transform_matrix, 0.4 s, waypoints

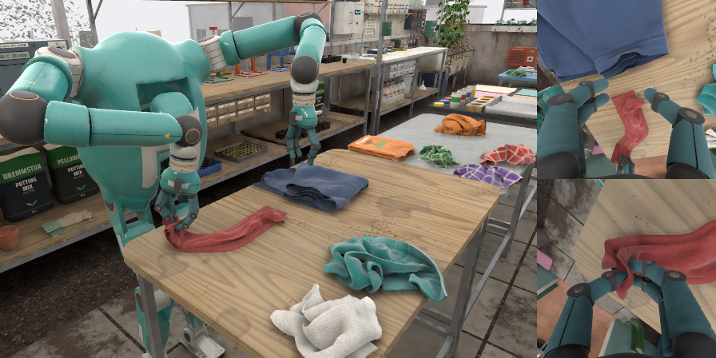R 354 -148 856, -14 -15 -98, 67 71 -20, 0, tips 0 -8 142, 12 9 144, -12 9 144. L 440 221 952, 0 0 -100, 97 -24 0, 49, tips 0 34 146, 12 -33 147, -12 -32 147. Base. Camera 1088 -558 1317, -65 65 -39, 71 71 -1
right matrix: -0.727 0.673 -0.139 0.354 0.687 0.711 -0.151 -0.148 -0.003 -0.205 -0.979 0.856; gripper: 0.000; thumb: 0.000 -0.008 0.142; index: 0.012 0.009 0.144; middle: -0.012 0.009 0.144
left matrix: 0.235 0.972 0.003 0.440 0.972 -0.235 0.003 0.221 0.004 0.002 -1.000 0.952; gripper: 0.049; thumb: 0.000 0.034 0.146; index: 0.012 -0.033 0.147; middle: -0.012 -0.032 0.147
base: 0.000 0.000 0.000

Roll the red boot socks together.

right matrix: -0.727 0.645 -0.233 0.365 0.686 0.682 -0.253 -0.135 -0.004 -0.344 -0.939 0.865; thumb: 0.000 0.009 0.133; index: 0.012 -0.004 0.138; middle: -0.012 -0.005 0.138
left matrix: 0.235 0.972 0.003 0.440 0.972 -0.235 0.003 0.221 0.003 0.002 -1.000 0.952; thumb: 0.000 0.033 0.146; middle: -0.012 -0.033 0.147
